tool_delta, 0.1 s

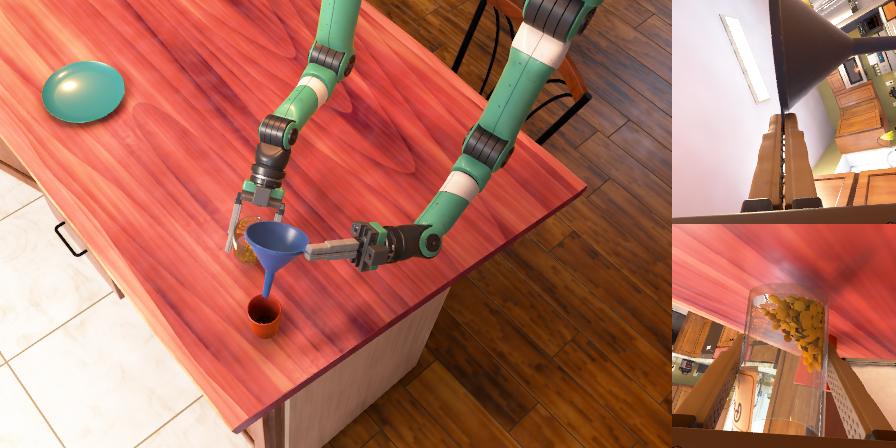R -98 1290 707, -22 62 -75, 98 14 -16, 68. L 27 1100 603, -86 -39 -34, -17 83 -54, 1. Base. Camera 1355, 5 86 51, 100 -6 0

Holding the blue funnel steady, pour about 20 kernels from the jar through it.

R500500500500500500490 L484510493503493482499 B500500500
